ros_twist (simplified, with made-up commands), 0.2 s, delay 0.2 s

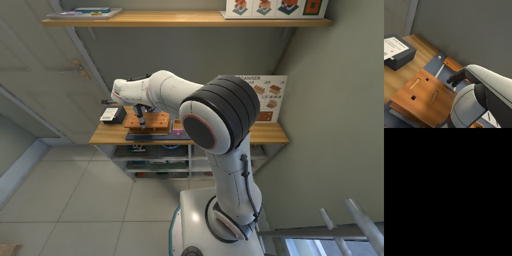R 586 349 114, -1 -1 -100, 99 -11 -1, 132, tips 22 -10 176, 34 143 178, 9 143 178, -14 58 92, -31 57 82. Base. Camera 18 149 655, 64 -8 -77, -12 -99 0

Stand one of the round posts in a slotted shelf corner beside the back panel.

twist: {linear: {x: 0.002, y: -0.002, z: 0.005}, angular: {x: 0.00, y: 0.00, z: 0.00}}
gripper: {position: 0.132}
thumb: {thumb_x: 0.000, thumb_y: 0.000, thumb_z: 0.000}
index: {index_x: 0.000, index_y: 0.000, index_z: 0.000}
middle: {middle_x: 0.000, middle_y: 0.000, middle_z: 0.000}
ring: {ring_x: 0.000, ring_y: 0.000, ring_z: 0.000}
little: {little_x: 0.000, little_y: 0.000, little_z: 0.000}
cmd_vel: {linear: {x: 0.000, y: 0.000}, angular: {z: 0.00}}
